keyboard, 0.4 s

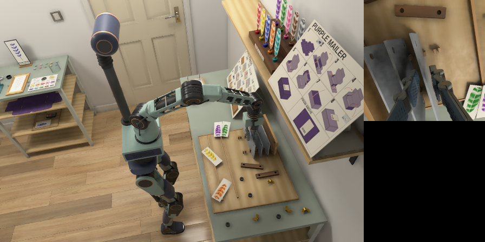R 240 1278 1009, 0 100 0, -99 0 -11, 24. Base. Camera 1399, -9 73 67, 99 12 0

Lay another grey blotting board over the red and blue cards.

> x24
